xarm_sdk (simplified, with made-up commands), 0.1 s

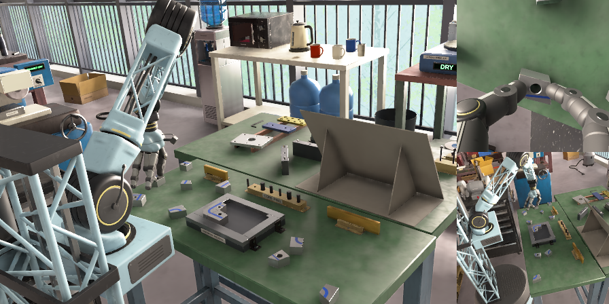R 594 345 48, 1 0 -100, -97 -24 -1, 24, tips 0 -20 176, 30 117 163, 0 28 178, -30 116 164. Camera -524 -843 767, 74 56 -38, 57 -82 -9
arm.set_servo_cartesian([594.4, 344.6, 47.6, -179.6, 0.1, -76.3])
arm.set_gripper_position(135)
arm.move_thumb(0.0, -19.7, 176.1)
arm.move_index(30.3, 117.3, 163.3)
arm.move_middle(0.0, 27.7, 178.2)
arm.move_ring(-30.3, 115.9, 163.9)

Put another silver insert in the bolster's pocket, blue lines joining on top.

arm.set_servo_cartesian([593.8, 343.6, 46.4, -179.6, 0.1, -76.3])
arm.set_gripper_position(52)
arm.move_thumb(0.0, 3.4, 165.2)
arm.move_index(30.3, 109.3, 169.3)
arm.move_middle(0.0, -10.0, 162.3)
arm.move_ring(-30.3, 107.9, 168.9)
